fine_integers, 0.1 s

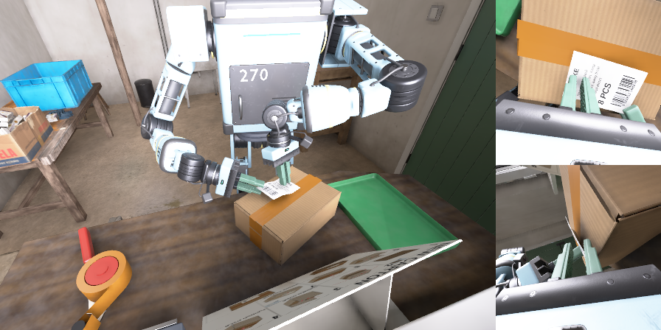R 374 -68 127, 24 94 -26, -7 -25 -97, 19. L 342 17 119, 22 15 -96, 59 -81 1, 9. Base. Camera 882 -137 586, -80 6 -59, 9 100 -2
37404,-6843,12658,-18221,2333,-1669,1912,34236,1746,11905,-28902,-9515,-3933,865,0,0,0

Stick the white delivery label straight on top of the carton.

37473,-6966,12962,-18255,2327,-1665,1959,34185,1744,10962,-28924,-9517,-3834,937,5,-20,-2
